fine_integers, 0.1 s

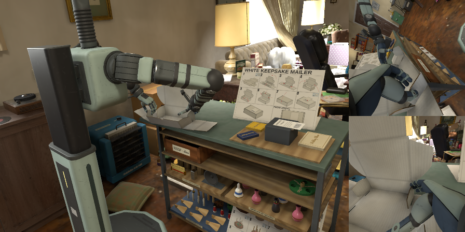R 523 -60 795, -10 78 -62, 99 3 -12, 81, tips 13 -23 96, 17 101 96, 4 103 97, -11 103 95. L 440 141 788, 24 4 -97, -17 98 0, 21, tips 13 -21 105, 18 -54 105, 3 -54 105, -10 -53 102. Base. Camera -503 -949 1283, 68 65 -35, 66 -74 -9
52335,-5956,79521,-16731,-16171,-6825,8060,1268,-2334,9561,1749,10125,9646,368,10346,9666,-1071,10252,9452,43984,14104,78847,-2529,28860,338,2061,1296,-2092,10455,1767,-5422,10530,349,-5404,10510,-1013,-5307,10249,0,0,0

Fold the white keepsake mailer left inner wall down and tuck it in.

51974,-6088,78413,-16823,-15893,-6301,8060,1202,-2343,9582,248,9487,9679,709,10327,9720,-1066,10256,9447,44219,13614,78888,-2527,28872,330,1145,1296,-2593,10455,1767,-4922,10531,350,-4904,10510,-1014,-4706,10250,5,4,1
